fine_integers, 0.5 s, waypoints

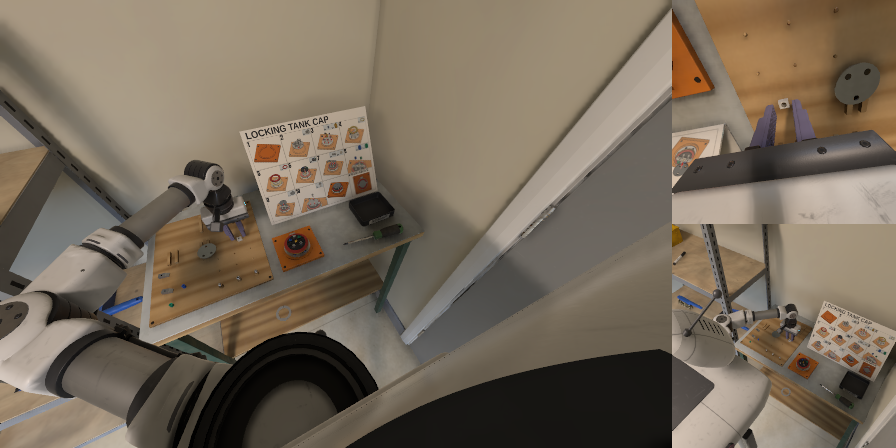R 757 73 836, 0 0 -100, -3 100 0, 24. Base. Camera 240 -32 1388, 59 -27 -76, -41 -91 0
75654,7333,83598,496,-31397,8,2356,0,0,0

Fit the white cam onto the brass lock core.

75628,7352,82581,498,-31397,5,2356,1,-2,0
